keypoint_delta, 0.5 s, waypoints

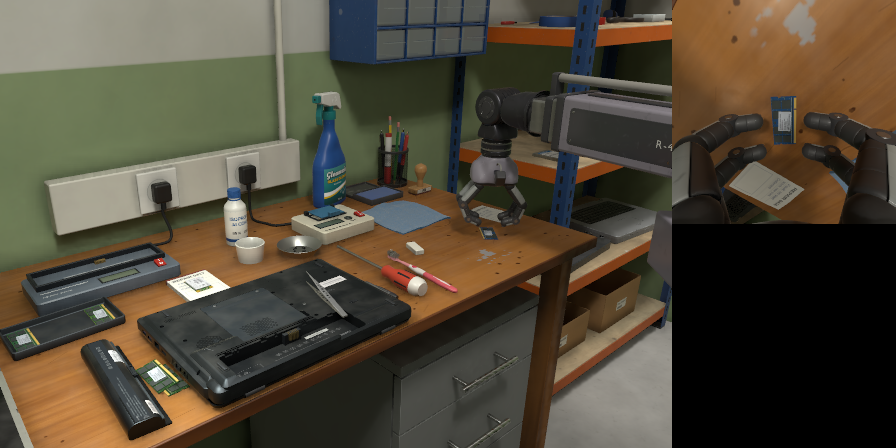R 320 440 1151, 0 100 0, -100 0 8, 38, tips 18 -27 131, 18 27 131, -18 27 131, -18 -27 131. Camera 463, 0 36 93, 100 1 0

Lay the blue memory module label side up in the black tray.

R500517500504501500495501500t500500500i500499500m500499500r500500500
